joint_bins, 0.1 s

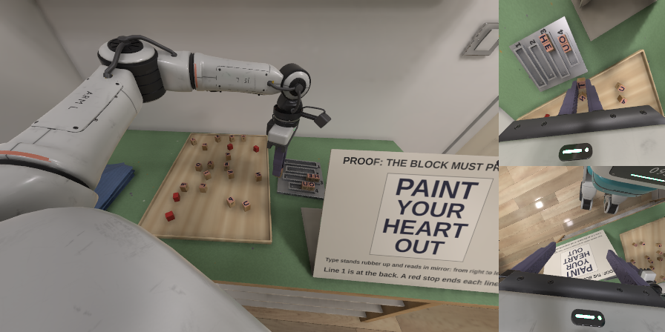R joints 155 31 -114 94 -36 101 -123, 343 -146 378, 0 0 -100, 0 100 0, 128. L joints 106 35 -107 87 -76 83 -32, 514 188 93, -1 0 -100, -99 -14 1, 19. Torso joints 290. Base. Head 34 43. Camera 139 46 465, 61 41 -68, 56 -83 0

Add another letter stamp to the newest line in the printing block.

128 128 128 128 128 128 128 255 126 116 129 115 130 129 140 0 128 128 128 128 128 128
